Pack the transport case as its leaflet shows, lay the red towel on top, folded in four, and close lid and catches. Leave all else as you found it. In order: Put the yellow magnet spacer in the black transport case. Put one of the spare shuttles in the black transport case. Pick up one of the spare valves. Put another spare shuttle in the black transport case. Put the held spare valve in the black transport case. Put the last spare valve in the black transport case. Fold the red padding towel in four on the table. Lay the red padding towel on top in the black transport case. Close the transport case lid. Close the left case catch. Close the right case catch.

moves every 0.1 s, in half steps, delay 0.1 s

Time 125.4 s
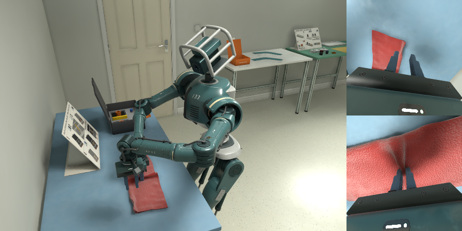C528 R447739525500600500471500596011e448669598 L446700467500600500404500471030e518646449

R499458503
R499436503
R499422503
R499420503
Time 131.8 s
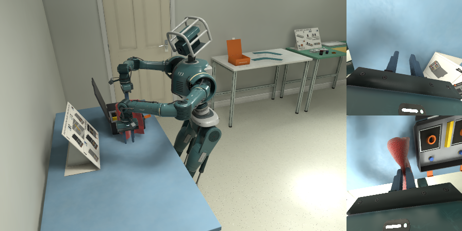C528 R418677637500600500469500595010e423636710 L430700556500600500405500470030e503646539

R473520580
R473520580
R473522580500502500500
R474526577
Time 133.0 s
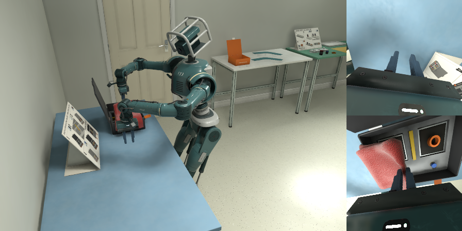C528 R404700682500600500470500595010e429649752 L430700556500600500405500470030e503646539

R482550555
R481542554
R482536551
R483532548e518502527
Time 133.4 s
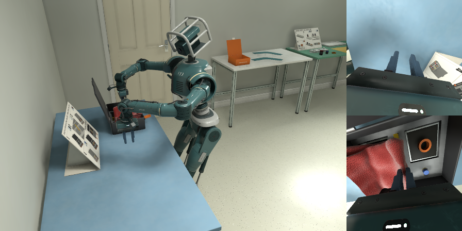C528 R400710694500600500470500595010e433653760 L430700556500600500405500470030e503646539

R484528546e518500526
R484526546e517500524
R484526546
R484524546
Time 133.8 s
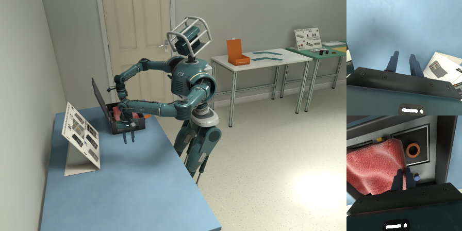C528 R397717704500600500470500595010e437653766 L430700556500600500405500470030e503646539

R486524545
R488522538
R490516527
R495508517
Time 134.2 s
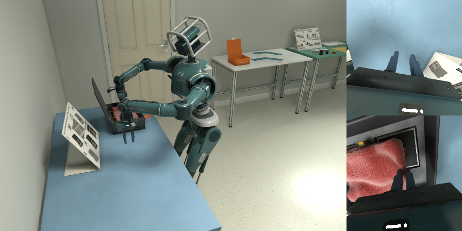C528 R394722713500600500470500595010e440654770 L430700556500600500405500470030e503646539

hold
R500500500
hold
R500500500500500500530
R500500500
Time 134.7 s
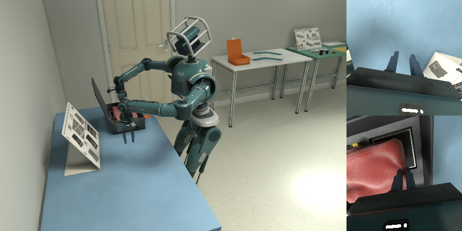C528 R393723715500600500470500595010e441655770 L430700556500600500405500470030e503646539

hold
hold
hold
hold
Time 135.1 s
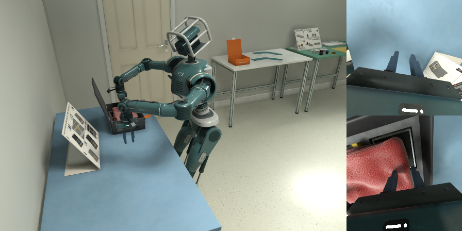C528 R393723715500600500470500595040e441655770 L430700556500600500405500470030e503646539

hold
hold
R500488500 L504502511500506500500
R500472500 L507502525500512500503
R498446501499500503500 L516506550500522500500
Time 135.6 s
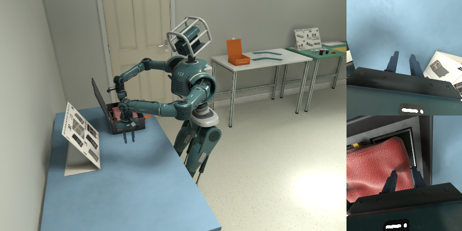C528 R393721715500600500470500595040e441654770 L431700558500600500404500473031e503646539

R497426497497500503504 L521508571500532500503
R490410489498500505500 L526510586500540500500
R480404480498500507509 L528510596502544499503
R469406466499500509500 L529512600502546499500e476502511
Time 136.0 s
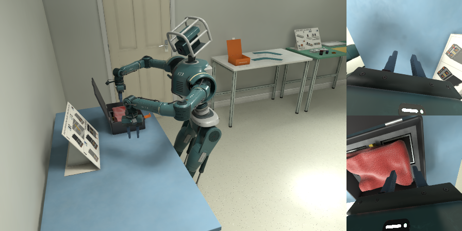C528 R391705713497600499470500595048e442650771 L436702574499600499400499497039e502647540

R459414457497500510508 L529512600502546499503e469498515
R453418451496500512500 L529510598500546500500
R452418449496500512508 L529510598502546499503
R454416448496500512500 L531512599502546499500
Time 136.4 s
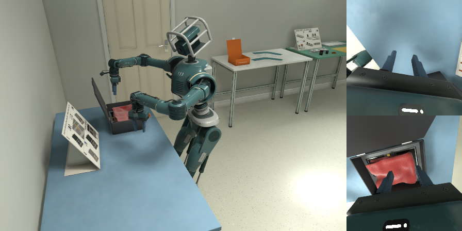C528 R383686704489599496470500595064e436645765 L442704595499600499405499531045e497647543

R454418448496500512507 L531512599502546499503
R453418451496500512500 L531512599500546500500
R453418451496500512508 L529510598500546500504e441500549
R453418451496500512500e480454437 L529510598502546499500
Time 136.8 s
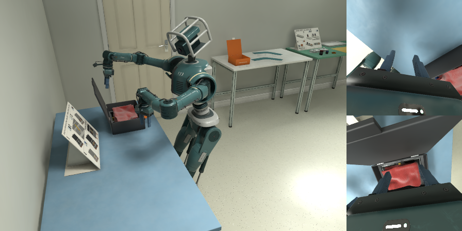C528 R372668694481598493470501595078e430638753 L448707616499600499421500561052e486649550

R454416448496500514508 L529510600502546499500
R454416448496500514500 L531512599502546499500
R453422451496500512505 L530512597500544500505
R453446457498500511500 L526510591500542500500
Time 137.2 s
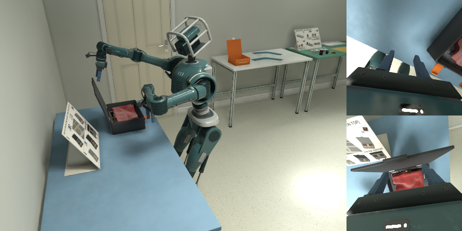C528 R362651683472596491469501595094e426629739 L454709637500600500446500584056e473650563

R459474463497500510500 L523508581500538500500
R470504477 L516506558502526499500
R481518490 L510504535502516499500
R492516496501500502500 L505502515
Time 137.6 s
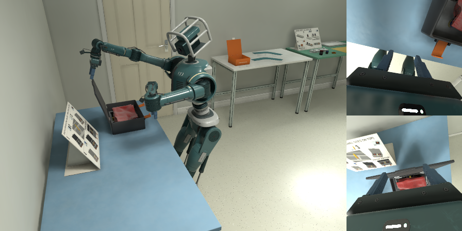C528 R355647676468594489470501595095e425624727 L458711652500600500467500594057e465652577

L502500506
L501500502500500500500
L500500500
R500502500
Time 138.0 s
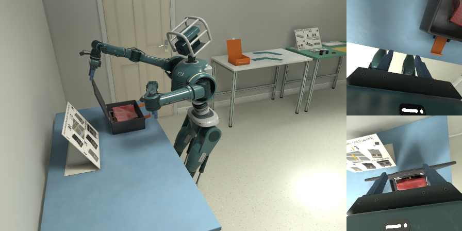C528 R354648676467594489470500595095e425625727 L459711653500600500469500595057e464652579

hold
hold
hold
R501510502500500500497
R503524501500500500496
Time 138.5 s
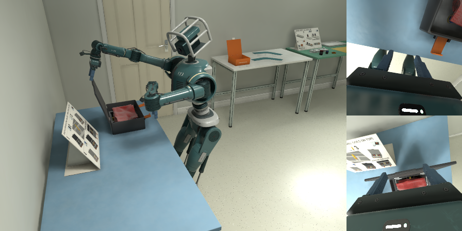C528 R354648676467594489470500595095e425625727 L459711653500600500469500595057e464652579

R504538501500500500496
R504544501
R504540501
R504530501
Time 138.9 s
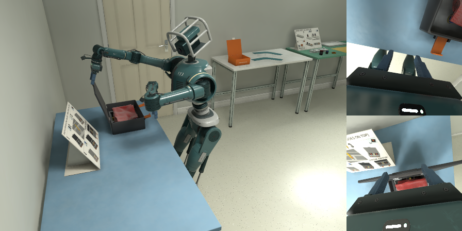C528 R355656676467594489469500595088e424629731 L459711653500600500469500595057e464652579

R503516501
hold
R500500500500500500497
R500498500500500500496
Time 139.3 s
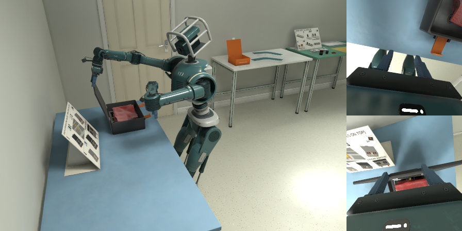C528 R356659676467594489470500595088e424631732 L459711653500600500469500595057e464652579

R500498500500500500496
R500500500500500500496
R500500500500500500496
R500500500500500500496
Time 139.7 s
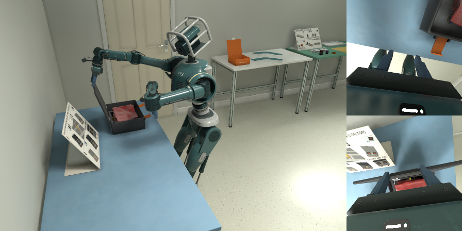C528 R356659676467594489470500595078e424631732 L459711653500600500469500595057e464652579

R500500500500500500496
R500500500500500500496
R500500500500500500496
R500500500500500500496
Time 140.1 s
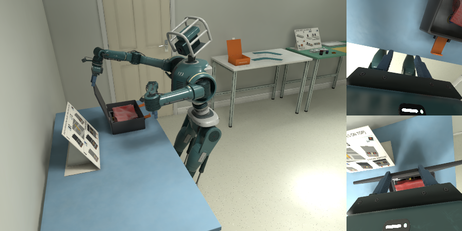C528 R356659676467594489469500595070e424631732 L459711653500600500469500595057e464652579

R500500500500500500496
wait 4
R508498504499500498500
R522496507501500497500
R543492514501502496500
R562490520502502493500
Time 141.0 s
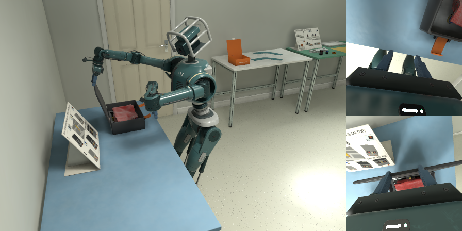C528 R358659677467594490469500595070e424631734 L459711653500600500469500595057e464652579

R581492526503502490500
R594496530502500489500
R599506533502500489500
R601512532502500489500
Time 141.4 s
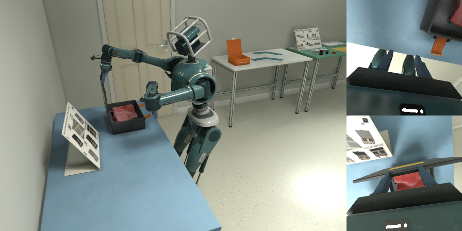C528 R374657682471595491470500595070e427631745 L459711653500600500469500595057e464652579

R599522533502500487500
R596530532502500489500
R594540530502500489500
R591548529502500489500
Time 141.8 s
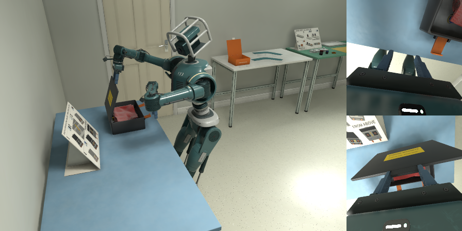C528 R394661689478597493470500595070e432634757 L459711653500600500469500595057e464652579

R586556527502500489500e528514543
R581562524502500487500
R574568523502500487500
R567574521502500489500
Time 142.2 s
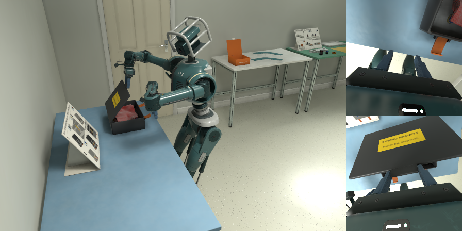C528 R413673694484599495470500595070e438639767 L459711653500600500469500595057e464653579

R560582519502500489500
R555586517502500489500
R543584512502500489500
R535580509502500489500
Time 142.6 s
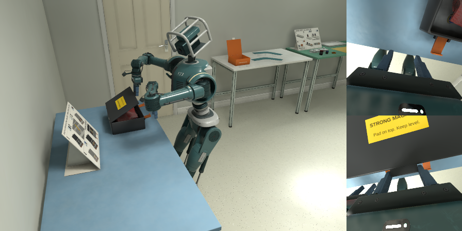C528 R426690698491600498470500595070e443645773 L459711653500600500469500595057e464652579

R525568506501500491500
R518556504500500494500
R511542502500500494500
R509534501500500494500
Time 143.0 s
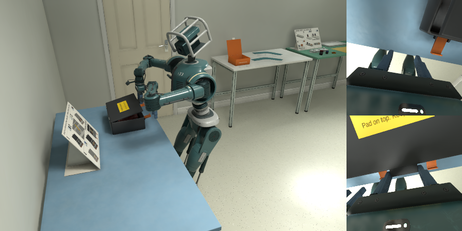C528 R431705700496600499470500595070e445650775 L459711653500600500469500595057e464652579

R506528500
R506522500501500496500
R504518499
R504514499499500496500
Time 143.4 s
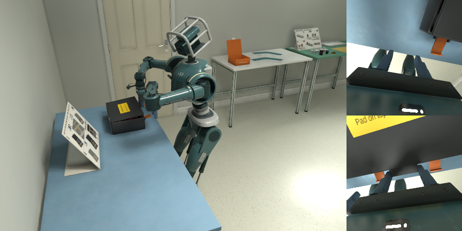C528 R432712701498600500470499595070e445653774 L459711653500600500469500595057e464652579

R504510499
R502510499
R502508499e499498498
R502508499499500496500e499498498
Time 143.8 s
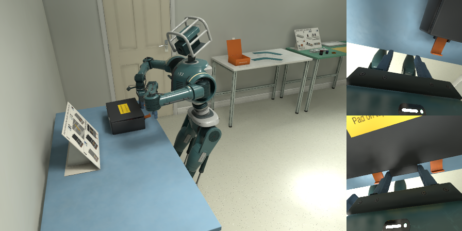C528 R432715701498600500470499595070e445654774 L459711653500600500469500595057e464652579

R502508499e499498498
R502508499
R501506497
R501506497 L500498500
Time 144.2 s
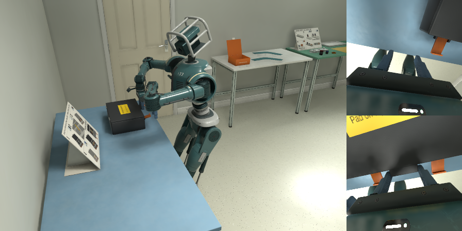C528 R432717701499600500470499595070e444653774 L459711653500600500469500595057e464653579

hold
hold
R500500500500500500500
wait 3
R500498500
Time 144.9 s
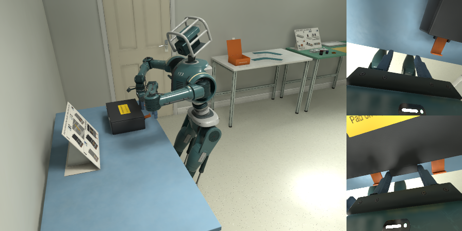C528 R432717701499600500470499595070e444653774 L459711653500600500469500595057e464652579

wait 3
R500498500500500500516
R500500500
hold
hold
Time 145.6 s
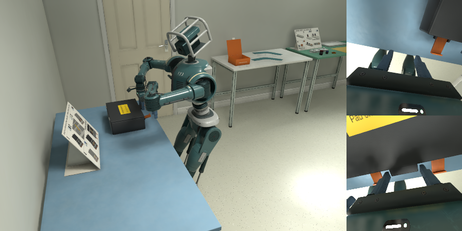C528 R433717701499600500470499595084e444653774 L459711653500600500469500595057e464652579

hold
hold
R510500505499500498500 L496500501
R523498511499500496496 L491500505
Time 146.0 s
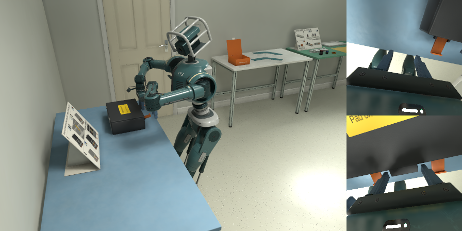C528 R432717701499600500470500595086e444653774 L459711653500600500469500595057e464652579

R536494530 L481502517500502500500
R537490550499502498496 L474504535
R515492573 L472508565
R490500586500500500496 L474512588
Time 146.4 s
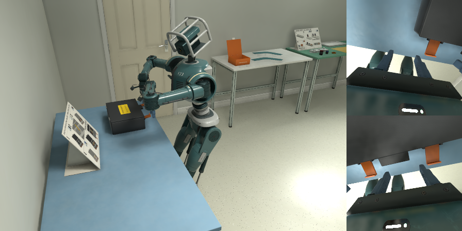C528 R439715709501600499470501595079e451652780 L454712658500600500470500595057e462653583

R477510591 L477518595
R478518582500500500496 L478526586
R486536552 L486540556
R495550521502500499496 L494554525
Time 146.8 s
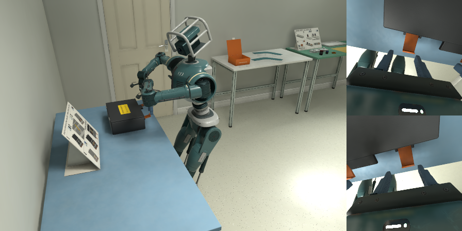C528 R436718726501600499470501595071e469648791 L449716677501600499470501595057e458656602

R499546504 L498550505e502516506
R500532500500500500496 L500534500e502510499
R500518500 L500516500
R500506500500500500495
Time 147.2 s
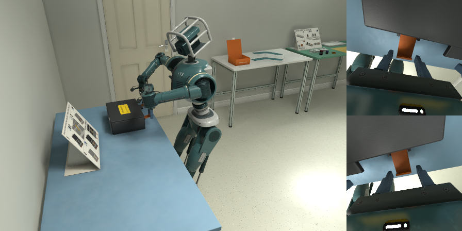C528 R435727728502600499470501595063e469649791 L449725679501600500470500595057e458660605

hold
R500498500500500500496 L500500500501500502496
hold
R500500500500500500496 L500500500500500500496
